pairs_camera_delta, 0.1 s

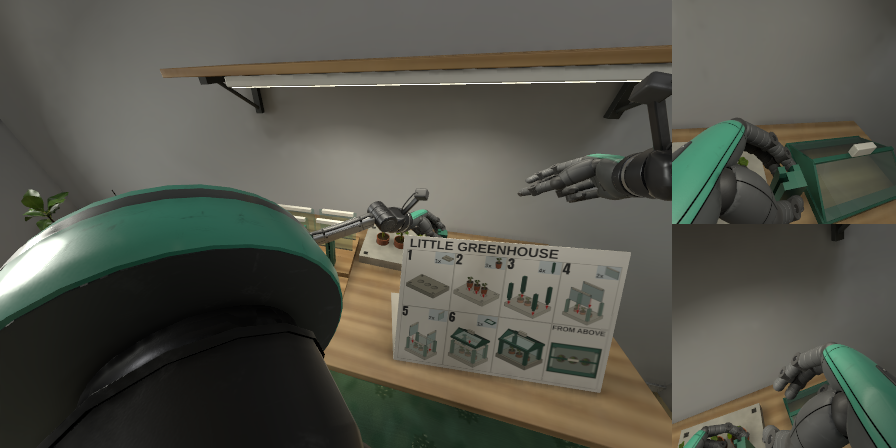R 384 -73 439, -45 21 87, 77 -40 49, 35, tips 15 22 124, 24 72 125, 6 72 125, -10 40 66, -21 39 59. L 305 35 650, 77 62 14, -32 57 -76, 23, tips 15 -27 124, 24 -65 125, 6 -65 125, -10 -43 56, -22 -42 50. Base. Head 60 35. Camera 587, -4 -80 -60

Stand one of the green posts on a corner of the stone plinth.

R: position x=+0 y=+0 z=+0 grip=+1 thumb thumb_x=+0 thumb_y=+0 thumb_z=+0 index index_x=+0 index_y=+0 index_z=+0 middle middle_x=+0 middle_y=+0 middle_z=+0 ring ring_x=+0 ring_y=+0 ring_z=+0 little little_x=+0 little_y=+0 little_z=-1 | L: position x=-18 y=-16 z=-4 rotation rx=+0.0 ry=+0.0 rz=-0.1 grip=+4 thumb thumb_x=+0 thumb_y=+2 thumb_z=+0 index index_x=+0 index_y=-3 index_z=+0 middle middle_x=+0 middle_y=-3 middle_z=+0 ring ring_x=+0 ring_y=+0 ring_z=+0 little little_x=+0 little_y=+0 little_z=+0 | base forward=+0 left=+0 turn_left=+0.0 | head pan=-0.1 tilt=+0.0
